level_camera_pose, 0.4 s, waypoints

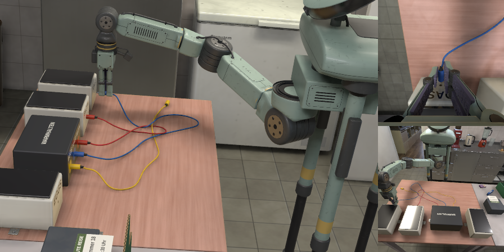R -212 802 1739, 0 100 0, 2 0 -100, 12. Base. Camera 857, 4 47 88, 100 -8 0
R447701685500600500502500400012 B500500500

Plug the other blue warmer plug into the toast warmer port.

R445700685500600500502500400000
